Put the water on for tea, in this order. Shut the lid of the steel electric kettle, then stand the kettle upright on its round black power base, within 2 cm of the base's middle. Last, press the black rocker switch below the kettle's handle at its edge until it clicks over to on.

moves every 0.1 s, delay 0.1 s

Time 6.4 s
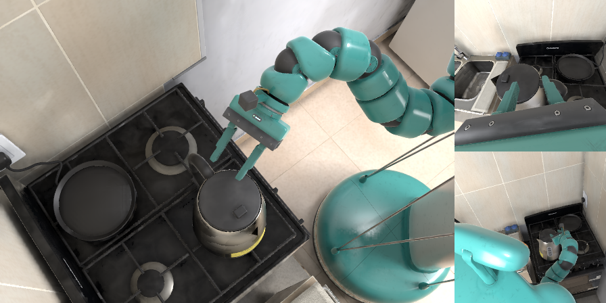C571 R498709319444550434423497564048e579702345

R491524533492515505500
R489530529493514505500
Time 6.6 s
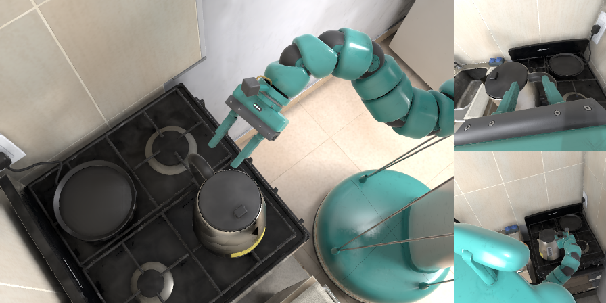C571 R496713327435544438430499572048e584707347

R490531520495511504500
R492525512497507503500
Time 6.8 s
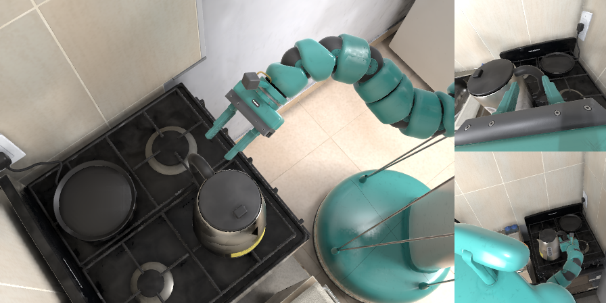C571 R493720331429540442436500577048e587712348

R496514506498504502500
hold
